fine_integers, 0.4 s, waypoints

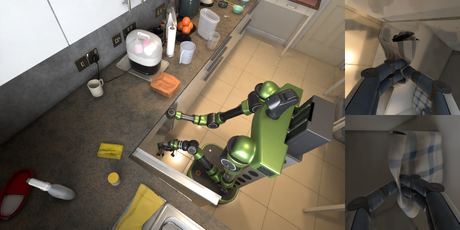R 814 8 671, 85 1 -52, -52 0 -85, 2, tips 0 -17 144, 12 2 145, -12 3 146. L 473 260 694, 56 19 -81, 76 26 59, 0, tips 0 9 144, 12 -3 147, -12 -3 146. Base. Camera 251 693 1903, 23 -49 -84, -84 -54 9
81370,842,67125,-16089,15905,-8864,194,0,-1666,14410,1152,192,14502,-1151,284,14552,47328,25952,69379,15666,21775,7094,0,0,854,14394,1151,-321,14659,-1152,-330,14590,0,0,0

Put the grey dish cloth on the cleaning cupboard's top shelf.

73896,797,60211,-18011,17777,-6826,0,0,1059,12996,1152,-1774,13328,-1151,-1769,13393,47341,25956,69374,15671,21768,7103,0,0,-1678,12911,1152,1950,13312,-1152,1743,13378,-5,-2,0
